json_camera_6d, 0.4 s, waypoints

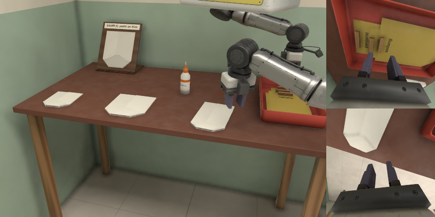R 233 -21 963, -1 82 57, 97 -13 19, 30. L 537 -145 1250, -1 90 43, -27 42 -87, 37. Base. Camera 516, 0 -90 -43
{"right": {"position": [0.233, -0.021, 0.963], "rotation": [-0.231, -0.558, 0.797, 0.973, -0.126, 0.193], "gripper": 0.030}, "left": {"position": [0.537, -0.145, 1.250], "rotation": [0.962, 0.123, -0.243, -0.272, 0.416, -0.868], "gripper": 0.037}, "base": [0.000, 0.000, 0.000]}

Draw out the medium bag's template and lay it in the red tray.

{"right": {"position": [0.233, -0.021, 0.963], "rotation": [-0.231, -0.558, 0.797, 0.973, -0.126, 0.193], "gripper": 0.088}, "left": {"position": [0.537, -0.156, 1.243], "rotation": [0.963, 0.122, -0.242, -0.271, 0.416, -0.868], "gripper": 0.094}, "base": [0.000, 0.000, 0.000]}
